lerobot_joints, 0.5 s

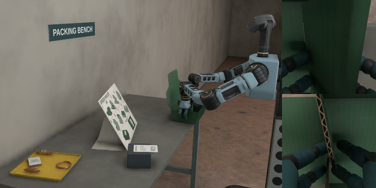R joints 53 36 -64 94 60 -94 -38, 483 -158 813, 0 0 -100, 2 100 0, 8, tips 18 -5 128, 19 19 133, -19 11 125, -19 -12 126. L joints 55 20 -68 83 57 -93 -36, 490 62 803, 0 -1 -100, 3 100 -1, 40, tips 19 27 111, 19 -30 114, -19 -30 114, -19 24 110. Torso joints 674. Base. Camera 65 2002 1493, 34 -90 -26, -93 -36 2
{"right_j1.pos": 52.6, "right_j2.pos": 35.7, "right_j3.pos": -63.7, "right_j4.pos": 94.0, "right_j5.pos": 60.2, "right_j6.pos": -93.9, "right_j7.pos": -38.3, "right_grip.pos": 7, "right_thumb_x.pos": 17.6, "right_thumb_y.pos": -5.2, "right_thumb_z.pos": 128.3, "right_index_x.pos": 18.6, "right_index_y.pos": 18.7, "right_index_z.pos": 133.4, "right_middle_x.pos": -18.6, "right_middle_y.pos": 11.0, "right_middle_z.pos": 125.0, "right_ring_x.pos": -18.6, "right_ring_y.pos": -11.9, "right_ring_z.pos": 125.5, "left_j1.pos": 55.5, "left_j2.pos": 19.7, "left_j3.pos": -67.9, "left_j4.pos": 82.8, "left_j5.pos": 57.1, "left_j6.pos": -92.9, "left_j7.pos": -35.9, "left_grip.pos": 36, "left_thumb_x.pos": 18.6, "left_thumb_y.pos": 26.6, "left_thumb_z.pos": 110.9, "left_index_x.pos": 18.6, "left_index_y.pos": -29.5, "left_index_z.pos": 113.9, "left_middle_x.pos": -18.6, "left_middle_y.pos": -29.7, "left_middle_z.pos": 114.1, "left_ring_x.pos": -18.6, "left_ring_y.pos": 24.5, "left_ring_z.pos": 109.9, "t1.pos": 674.4, "forward.pos": 0.0, "left.pos": 0.0, "turn_left.pos": 0.0}

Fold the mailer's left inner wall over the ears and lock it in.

{"right_j1.pos": 52.7, "right_j2.pos": 36.6, "right_j3.pos": -63.3, "right_j4.pos": 94.8, "right_j5.pos": 60.8, "right_j6.pos": -94.4, "right_j7.pos": -38.6, "right_grip.pos": 36, "right_thumb_x.pos": 18.5, "right_thumb_y.pos": -27.5, "right_thumb_z.pos": 131.1, "right_index_x.pos": 18.6, "right_index_y.pos": 29.3, "right_index_z.pos": 131.2, "right_middle_x.pos": -18.6, "right_middle_y.pos": 28.3, "right_middle_z.pos": 130.7, "right_ring_x.pos": -18.6, "right_ring_y.pos": -27.8, "right_ring_z.pos": 130.8, "left_j1.pos": 54.1, "left_j2.pos": 22.5, "left_j3.pos": -66.2, "left_j4.pos": 84.7, "left_j5.pos": 58.7, "left_j6.pos": -91.1, "left_j7.pos": -37.5, "left_grip.pos": 0, "left_thumb_x.pos": 18.6, "left_thumb_y.pos": 5.3, "left_thumb_z.pos": 99.8, "left_index_x.pos": 18.6, "left_index_y.pos": -2.3, "left_index_z.pos": 95.8, "left_middle_x.pos": -18.6, "left_middle_y.pos": -2.2, "left_middle_z.pos": 95.2, "left_ring_x.pos": -18.6, "left_ring_y.pos": -0.1, "left_ring_z.pos": 95.9, "t1.pos": 674.7, "forward.pos": -0.1, "left.pos": 0.0, "turn_left.pos": 0.0}
